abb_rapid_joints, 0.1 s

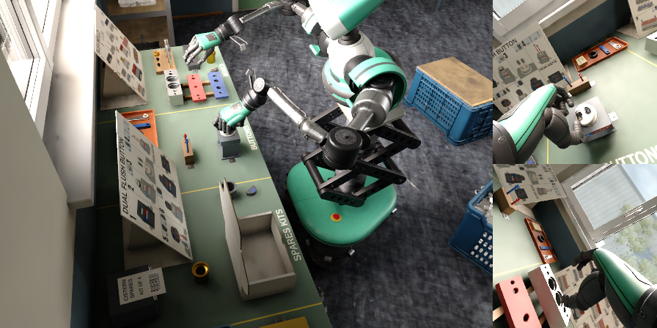R joints 85 85 -66 121 46 -29 22, 619 -293 168, 60 -9 -79, 71 52 48, 61, tips 15 9 124, 24 85 126, 6 84 125, -10 40 66, -21 39 59. L joints 103 50 -82 121 54 -76 80, 559 87 112, 5 -18 -98, -100 -6 -4, 17, tips 17 -25 106, 17 -69 107, 6 -44 74, -10 -40 66, -21 -39 60. Torso joints 114. Base. Camera 776 1194 1047, -18 -69 -70, -97 24 0
T_ROB_R: MoveAbsJ [84.7,85.4,-66.5,121.4,46.3,-29.3,22.0], vmax, fine, tool0;
T_ROB_R: g_MoveTo 60.5;
T_ROB_R: Set_thumb [14.9,8.9,124.0];
T_ROB_R: Set_index [24.0,84.8,125.6];
T_ROB_R: Set_middle [6.4,84.0,124.9];
T_ROB_R: Set_ring [-9.7,40.1,65.7];
T_ROB_R: Set_little [-21.3,38.9,59.2];
T_ROB_L: MoveAbsJ [102.7,50.4,-81.7,120.9,53.7,-75.9,80.0], vmax, fine, tool0;
T_ROB_L: g_MoveTo 16.9;
T_ROB_L: Set_thumb [16.7,-24.6,106.4];
T_ROB_L: Set_index [17.1,-69.4,107.3];
T_ROB_L: Set_middle [6.2,-43.7,74.4];
T_ROB_L: Set_ring [-10.2,-40.0,66.1];
T_ROB_L: Set_little [-20.9,-38.9,59.6];
Set_torso [113.6];
Set_base [0.0,0.0,0.0];

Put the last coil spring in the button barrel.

T_ROB_R: g_MoveTo 60.3;
T_ROB_R: Set_thumb [15.0,8.7,124.1];
T_ROB_R: Set_index [23.3,85.5,124.8];
T_ROB_R: Set_middle [6.4,84.8,124.9];
T_ROB_R: Set_ring [-9.8,40.0,65.6];
T_ROB_R: Set_little [-21.1,39.0,59.3];
T_ROB_L: MoveAbsJ [101.7,50.1,-82.3,120.7,52.2,-75.1,80.5], vmax, fine, tool0;
T_ROB_L: Set_thumb [16.6,-24.5,106.4];
T_ROB_L: Set_index [17.0,-68.9,107.4];
T_ROB_L: Set_middle [6.2,-43.6,74.3];
T_ROB_L: Set_ring [-9.7,-40.1,65.6];
T_ROB_L: Set_little [-21.0,-38.9,59.1];
Set_base [0.1,0.0,0.0];
